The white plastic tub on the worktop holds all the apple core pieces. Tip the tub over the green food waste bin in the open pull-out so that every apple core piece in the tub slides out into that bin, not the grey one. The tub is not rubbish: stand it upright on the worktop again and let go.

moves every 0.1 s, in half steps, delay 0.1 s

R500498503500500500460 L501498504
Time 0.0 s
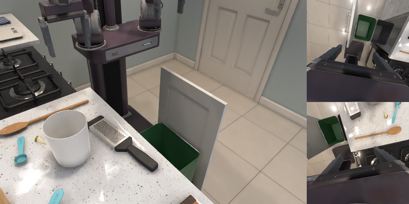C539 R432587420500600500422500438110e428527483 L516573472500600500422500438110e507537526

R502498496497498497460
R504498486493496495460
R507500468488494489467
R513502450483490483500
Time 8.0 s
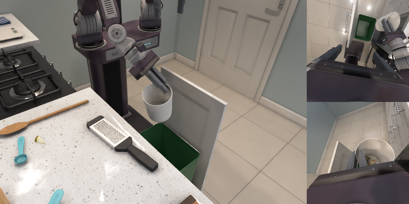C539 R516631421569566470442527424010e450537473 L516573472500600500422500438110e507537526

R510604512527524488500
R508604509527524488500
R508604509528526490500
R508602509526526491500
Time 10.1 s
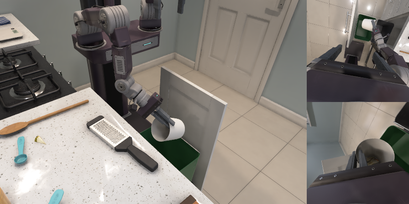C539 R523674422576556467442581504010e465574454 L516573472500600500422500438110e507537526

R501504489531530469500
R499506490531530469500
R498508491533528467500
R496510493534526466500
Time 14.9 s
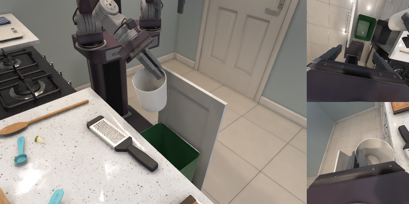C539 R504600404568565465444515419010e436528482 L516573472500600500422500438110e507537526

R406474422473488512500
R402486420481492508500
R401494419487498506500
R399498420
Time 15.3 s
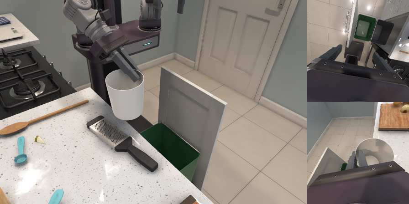C539 R484595388566564461452497413010e430532473 L516573472500600500422500438110e507537526

R401498419497504503500
R402500420498506501500
R406504425
R424522441
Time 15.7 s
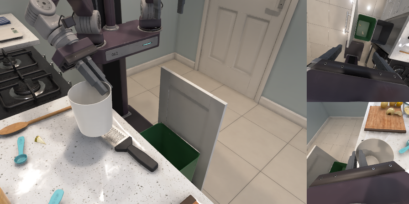C539 R463596370564565459450495414010e422544460 L516573472500600500422500438110e507537526

R448538460
R474544478
R488542492
R497540500
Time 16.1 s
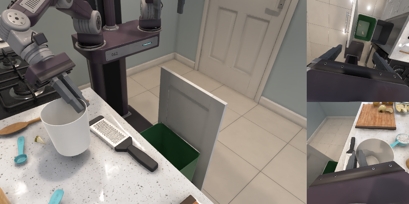C539 R453604362564564458450494414010e418552453 L516573472500600500422500438110e507537526

R500536503
R501528504
R501518504
hold
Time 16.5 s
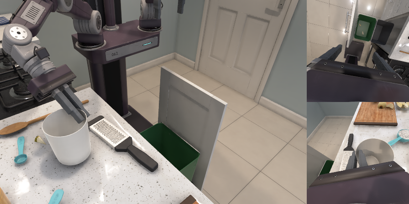C539 R452611362564564458449494414010e418553452 L516573472500600500422500438110e507537526

hold
hold
R500498503500500500540
R500498503500500500540
R500498503500500500540
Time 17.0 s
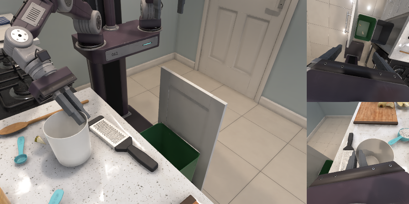C539 R452612362564564458449494414022e418553452 L516573472500600500422500438110e507537526

R501498504500500500519
hold
hold
R500494503
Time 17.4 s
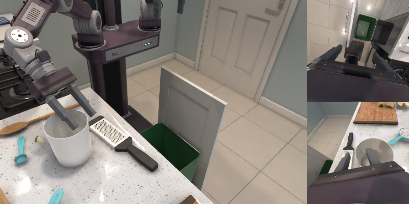C539 R453612362564564458449494414056e418553452 L516573472500600500422500438110e507537526

R495482507
R486464512
R473436520
R463412528
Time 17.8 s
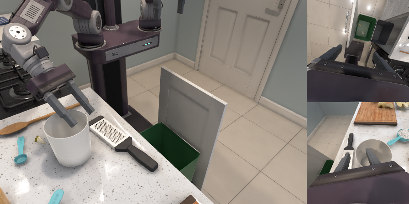C539 R451607363564564458449494414056e416550455 L516573472500600500422500438110e507537526

R457402533
R457404533
R463422528
R474444522
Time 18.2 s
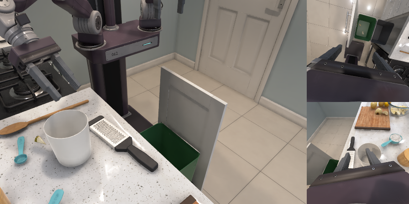C539 R442588369564564457449494414056e413544461 L516573472500600500422500438110e507537526

R486470512
hold
hold
R501498504
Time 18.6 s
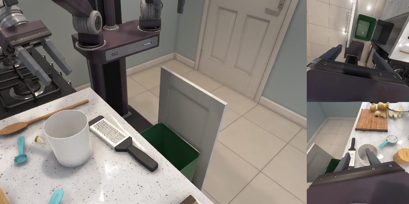C539 R439583371564565458449494414056e412544461 L516573472500600500422500438110e507537526

hold
hold
hold
hold
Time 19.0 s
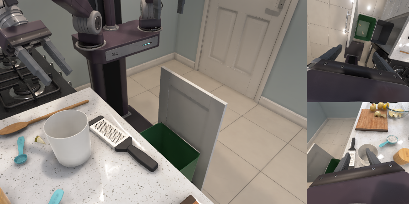C539 R439583371564564458449494414056e412544461 L516573472500600500422500438110e507537526

hold
hold
hold
hold
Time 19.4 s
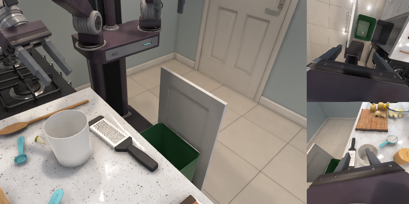C539 R439583371564564458449494414056e412544461 L516573472500600500422500438110e507537526

hold
hold
hold
hold
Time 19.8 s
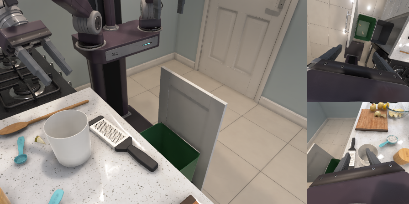C539 R439583371564564458449494414056e412544461 L516573472500600500422500438110e507537526

done
